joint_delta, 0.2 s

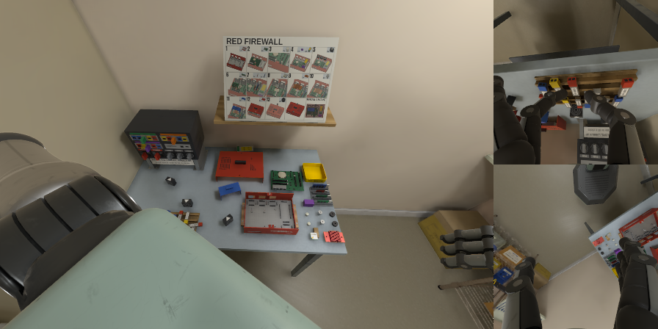R joints 152 53 -126 131 -81 37 70, 384 -271 1329, 0 0 -100, 0 100 0, 126, tips 0 -75 145, 23 74 147, 0 74 147, -23 74 147. L joints -7 84 -103 124 63 -34 -18, 139 438 913, 47 17 -87, -33 94 1, 25, tips 0 23 145, 23 -103 129, 0 -20 147, -23 -102 129. Torso joints 933. Base. Camera 116 44 1656, 54 36 -76, 56 -83 0

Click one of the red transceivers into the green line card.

L507487508477479500520499t500500500i500500500m500500500r500499500 B500500500
